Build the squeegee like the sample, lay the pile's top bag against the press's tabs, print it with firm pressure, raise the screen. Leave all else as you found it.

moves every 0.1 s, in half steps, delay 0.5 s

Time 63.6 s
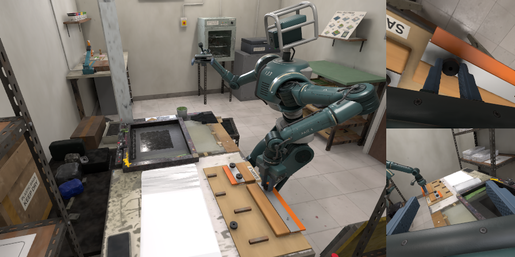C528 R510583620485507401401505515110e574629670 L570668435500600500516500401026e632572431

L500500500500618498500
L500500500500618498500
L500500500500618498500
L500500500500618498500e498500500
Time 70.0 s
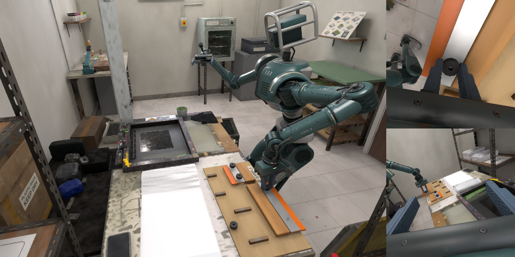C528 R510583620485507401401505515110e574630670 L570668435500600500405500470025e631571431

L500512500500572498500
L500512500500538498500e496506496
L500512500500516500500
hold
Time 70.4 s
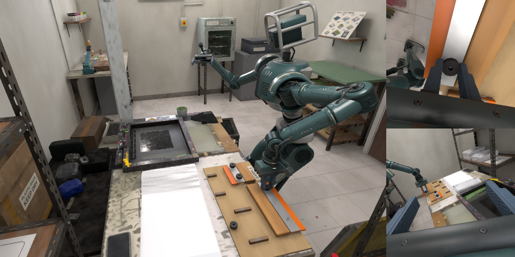C528 R510583620485507401401505515110e574630670 L570668435500600500402500479025e631571431

hold
L500512500500524498500
L500512500500542498500
L500512500500538500500
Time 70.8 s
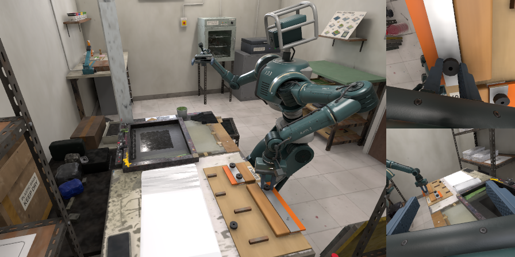C528 R510583620485507401401505515110e574629670 L570668435500600500403500523025e631571431

L500512500500528500500
hold
L500512500500508498500
hold
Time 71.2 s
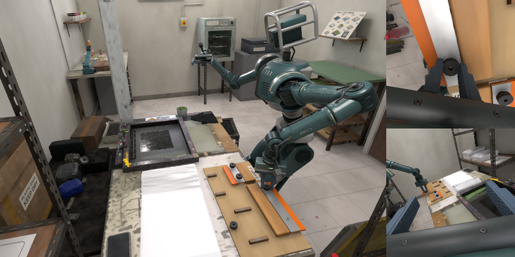C528 R510583620485507401401505515110e574629670 L570668435500600500407500537025e631570431

hold
L500512500502518500500
L500512500500530500500
L500512500500524498500
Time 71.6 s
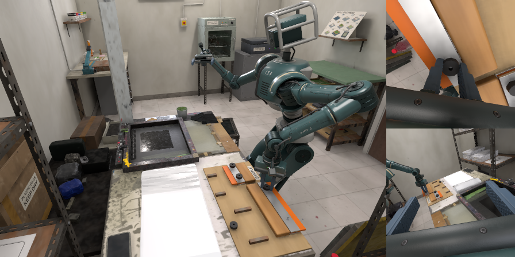C528 R510583620485507401401505515110e574629670 L570668435500600500412500548025e630570431

hold
hold
L500506500500504500517
L500500500
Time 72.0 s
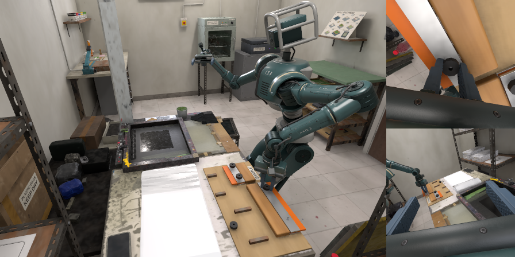C528 R510583620485507401401505515110e574629670 L570668435500600500416500555025e630570431

L500498500
L500492500e504504502
L500472498500496500500e515498508
L495452493500486500500e521492510
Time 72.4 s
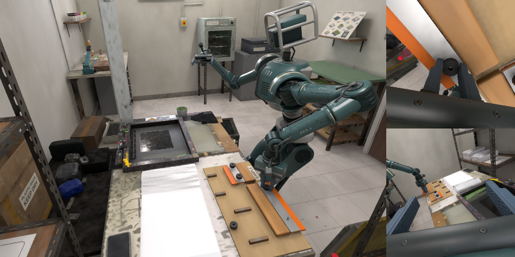C528 R510583620485507401401505515110e574629670 L570668435500600500420500560026e630570431

L482460482500454500500e506500501
L469482468502422500500
L462496462502408500500
L460500459500404500500
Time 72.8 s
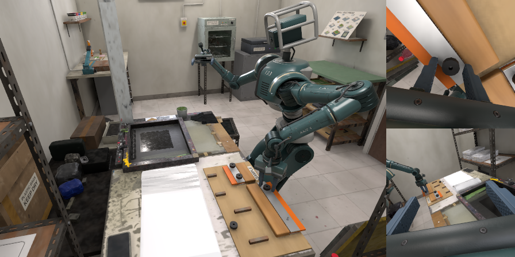C528 R510583620485507401401505515110e574630670 L570667435500600500420500560042e632569432

L462500460500404500500
L462500462500404502500
L462500462500404500500
L462500460500404500500
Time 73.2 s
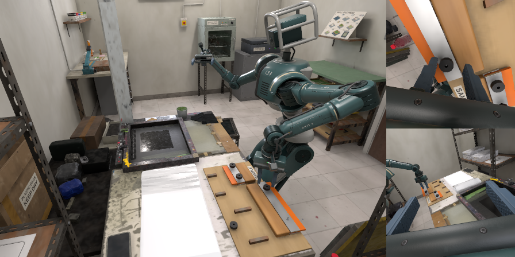C528 R510583620485507401401505515110e574629670 L565660430500600500403500522042e630571431

L460502459498404500500e469524488
L462502462498404500500
L460500461500404502500
L462500460500404502500
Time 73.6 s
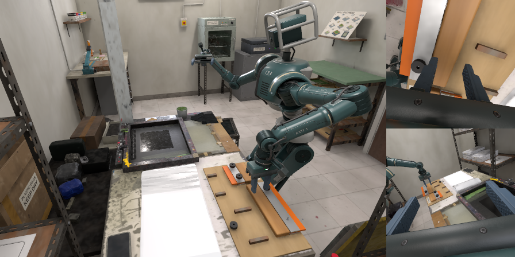C528 R510583620485507401401505515110e574629670 L556660421500600500413500452042e623574428

L462500460500404500500
L464500460500404500500
L462500462498404500500
L462500462498404500500
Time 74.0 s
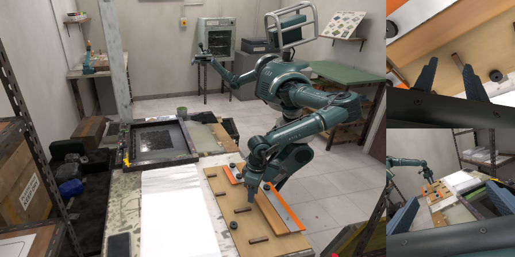C528 R510583620485507401401505515110e574629670 L547660411500600500476500403042e615579425

L464500462500406500500
L466500464500412500500
L471502471498428500500
L478502477498446502500
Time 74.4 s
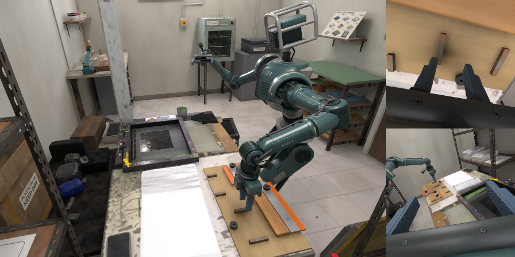C528 R510583620485507401401505515110e574629670 L539660403500600500540500408042e606584424

L489500487500470502500
hold
hold
hold
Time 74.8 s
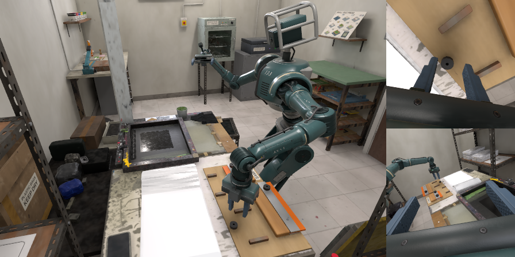C528 R510583620485507401401505515110e574629670 L531660395500600501589500454042e597591424

L500520500
L500540502
L500544502
L502540500
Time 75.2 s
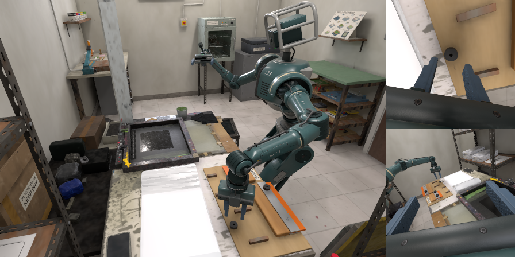C528 R510583620485507401401505515110e574629670 L529660392500600500596500472042e596592424

L502534500
L500528500
L500516500
L500506500
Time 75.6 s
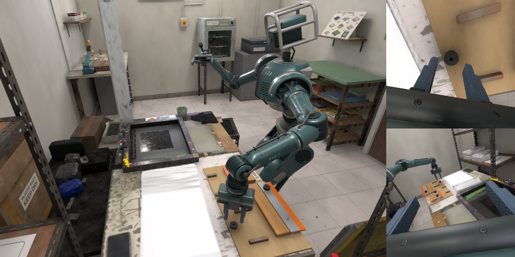C528 R510583620485507401401505515110e574629670 L529668392500600500596500471042e594593424

hold
hold
L500500500500500500460
L500500500500500500460
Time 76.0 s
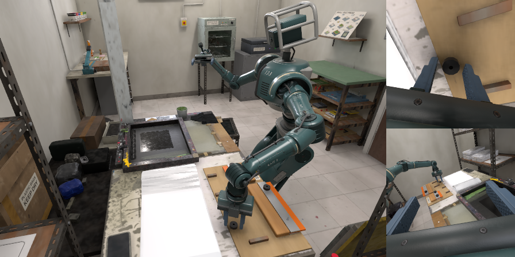C528 R510583620485507401401505515110e574629670 L530673392500600500596500471042e593595425

L500500500500500500460
L500500500500500500468
hold
hold
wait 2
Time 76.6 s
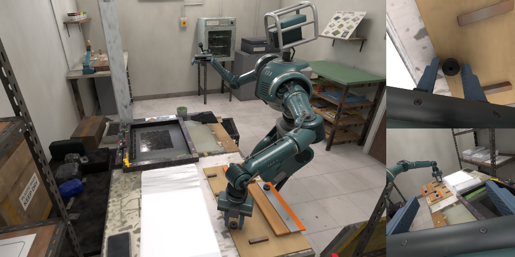C528 R510583620485507401401505515110e574629670 L530673392500600500596500471027e593595425

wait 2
L500486500
L500460500
L510444501498488500500
L530442503500470500500
L552458506500446500500
L572482508500424500500e564456499
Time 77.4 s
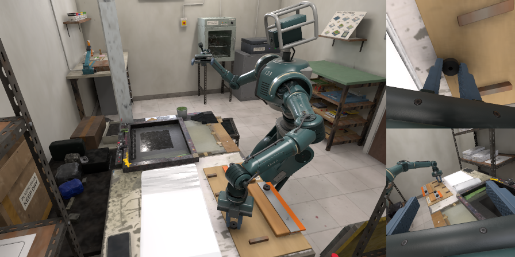C528 R510583620485507401401505515110e574629670 L529671393500600500596500471026e593594425

L581498509502410500500e568452506
L585502510502406500500e563452509
L587504510500406498500
L585504510500406500500
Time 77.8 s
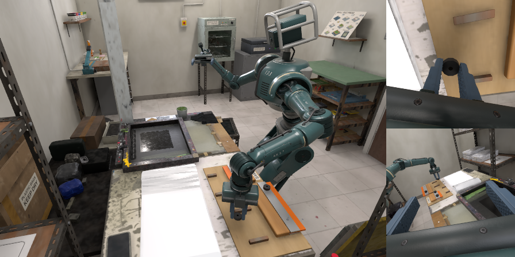C528 R510583620485507401401505515110e574629670 L536661393500600499600500494026e602587424

L583502509500408500500
L585502510500408500500
L585502510500408500500
L581502509500410500500
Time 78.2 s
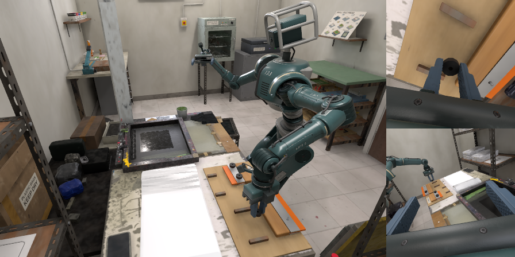C528 R510583620485507401401505515110e574629670 L557661396500600500575500567026e616576426

L572502508500422500500
L556502506500440500500
L536502504500460500500
L516500502
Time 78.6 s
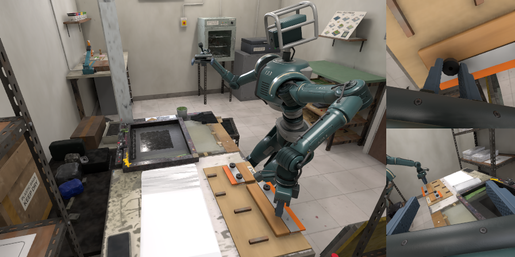C528 R510583620485507401401505515110e574629670 L573661398500600500522500597026e627566431

hold
L498500500502500498500
hold
L500500500500500500500
